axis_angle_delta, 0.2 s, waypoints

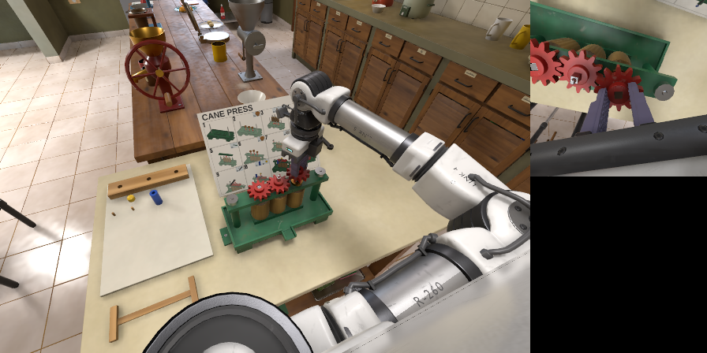R 607 -275 230, 0 0 -100, 46 -89 0, 27. Base. Head -22 49. Camera 243 -29 684, 61 -25 -75, -37 -93 0

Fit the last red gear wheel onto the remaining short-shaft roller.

position: 0.0 0.0 -0.5; rotation: -0.04 0.01 -1.00 0.4; gripper: 0.0
base: 0.0 0.0 0.0
